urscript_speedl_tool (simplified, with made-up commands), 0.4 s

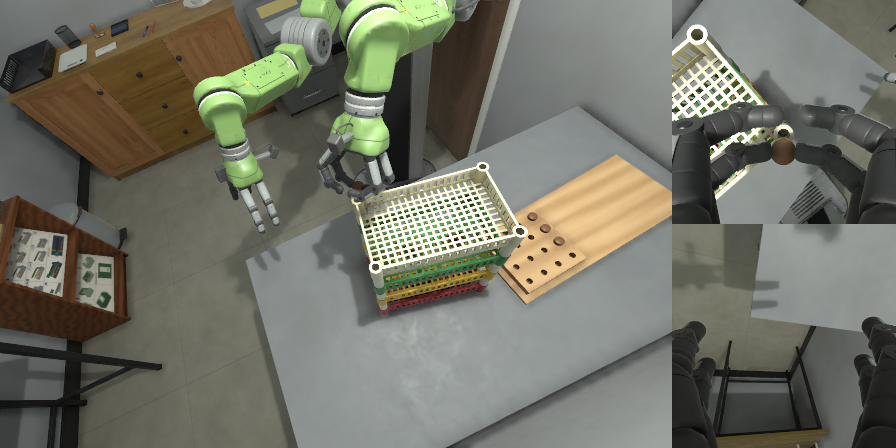R -307 575 396, -12 96 -27, 63 -13 -77, 126, tips 18 -74 147, 18 74 147, -18 74 147, -18 -74 147. L -56 460 323, -25 88 -40, -85 0 52, 9, tips 18 17 127, 18 -8 126, -18 -16 129, -18 16 129. Base. Camera 807, -16 86 49, 98 18 0

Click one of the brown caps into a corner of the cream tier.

right: speedl(in_tool([0.000, 0.000, 0.000, 0.00, 0.00, 0.00]), a=5)
right: rq_move(0)
right: set_thumb([0.000, 0.000, 0.000])
right: set_index([0.000, 0.000, 0.000])
right: set_middle([0.000, 0.000, 0.000])
right: set_ring([0.000, 0.000, 0.000])
left: speedl(in_tool([-0.001, 0.000, 0.051, 0.00, 0.00, 0.00]), a=5)
left: rq_move(236)
left: set_thumb([0.000, 0.000, 0.000])
left: set_index([0.000, 0.000, 0.000])
left: set_middle([0.000, 0.000, 0.000])
left: set_ring([0.000, 0.000, 0.000])
set_base([0.000, 0.000, 0.000])
